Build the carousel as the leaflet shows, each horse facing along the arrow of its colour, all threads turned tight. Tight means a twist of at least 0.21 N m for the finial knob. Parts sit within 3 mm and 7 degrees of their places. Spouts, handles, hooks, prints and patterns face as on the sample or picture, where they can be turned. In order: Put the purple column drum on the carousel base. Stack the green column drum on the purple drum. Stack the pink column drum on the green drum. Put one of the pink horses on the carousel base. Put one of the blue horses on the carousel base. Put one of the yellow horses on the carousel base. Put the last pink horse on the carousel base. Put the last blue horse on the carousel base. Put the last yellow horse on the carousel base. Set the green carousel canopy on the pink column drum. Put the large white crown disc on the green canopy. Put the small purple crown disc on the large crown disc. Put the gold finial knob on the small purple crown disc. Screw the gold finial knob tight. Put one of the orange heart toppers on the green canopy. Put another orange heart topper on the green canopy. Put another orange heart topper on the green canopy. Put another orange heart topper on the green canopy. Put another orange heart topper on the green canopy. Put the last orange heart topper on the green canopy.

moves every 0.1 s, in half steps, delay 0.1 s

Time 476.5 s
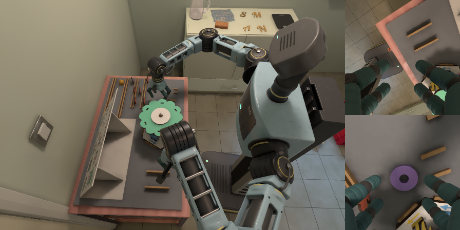C558 R481711413500600500591500459055t519464631i519536631m481536631r481464631e545652455 L503654294500600500415500553033t519525631i519475631m481475631r481525631e538627232

R503514497
R501532493
R503556492
R502570490
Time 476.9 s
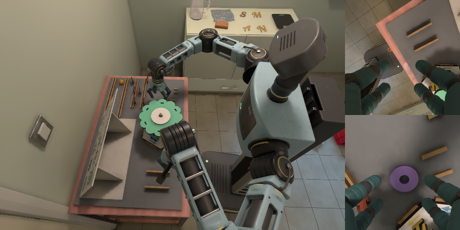C558 R481713413500600500591500459055t519464631i519536631m481536631r481464631e545652455 L503654294500600500415500553033t519525631i519475631m481475631r481525631e538627232

R503568494e493520487
R503554497
R503532497
R503516500
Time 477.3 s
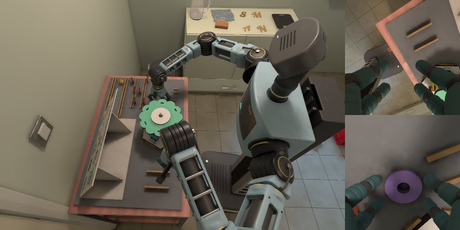C558 R481723412500600500591500459055t519464631i519536631m481536631r481464631e544656453 L503654294500600500415500553033t519525631i519475631m481475631r481525631e538627232

hold
hold
Rt500505500i500495500m500495500r500505500
hold
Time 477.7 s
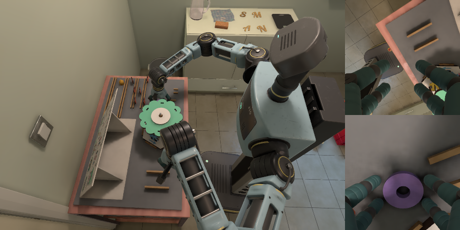C558 R481725412500600500591500459055t519464631i519536631m481536631r481464631e544656453 L503654294500600500415500553033t519525631i519475631m481475631r481525631e539626232

Rt500505500r500505500
Rt500505500i500495500m500495500r500505500
Rt500505500i500495500m500495500r500505500
Rt500505500m500495500r500505500
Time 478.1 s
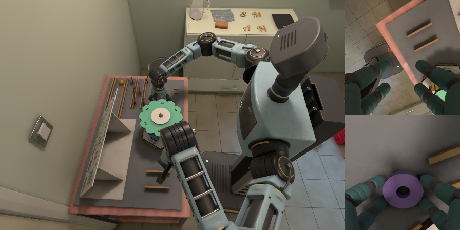C558 R481725412500600500591500459044t519471631i519530631m481532631r481469631e544656453 L503654294500600500415500553033t519525631i519475631m481475631r481525631e538626232

Rt500501500i500495500m500495500r500505500
Rt500499500i500501500m500499500r500505500
Rm500501500r500505500
Rt500502500i500498500m500498500r500502500
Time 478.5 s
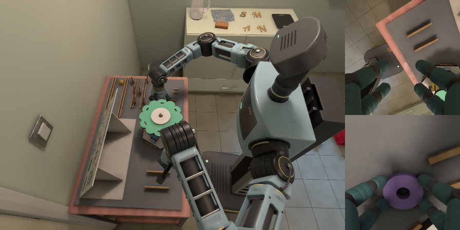C558 R481725412500600500591500459040t519472631i519528631m481531631r481473631e544656453 L503654294500600500415500553033t519525631i519475631m481475631r481525631e538626232

Rt500505499i500492499m500492499r500507498
Rt500509498i500487497m500486497r500512496
Rt500509498i500486497m500485497r500514496
hold
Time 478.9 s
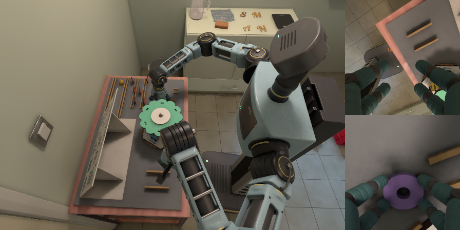C558 R481725412500600500591500459037t519474630i519527631m481530631r481475631e544656453 L503654294500600500415500553033t519525631i519475631m481475631r481525631e538626232

Rr500512497
R503500500500500500500
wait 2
R500482500
R501460499
R501422493500498500500
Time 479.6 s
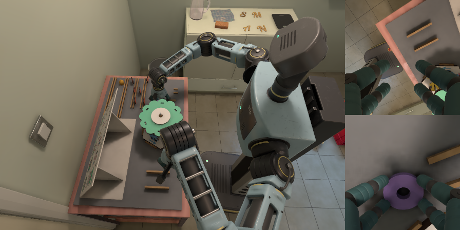C558 R481724412500600500591500459036t519474630i519526631m481529631r481475631e544656453 L503654294500600500415500553033t519525631i519475631m481475631r481525631e538626232

R504390487500494500500
R504360479500490500500
R505344473500486500500
R506344469500484500500
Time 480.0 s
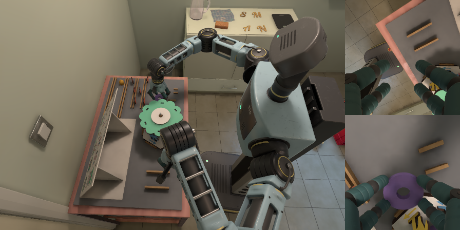C558 R481707409500600500593500462036t519474630i519526631m481529631r481475631e544651454 L503654294500600500415500553033t519525631i519475631m481475631r481525631e539626232

R508358462500480500500
R511390439500464500500
R512422410500444497500
R516446379500422497500
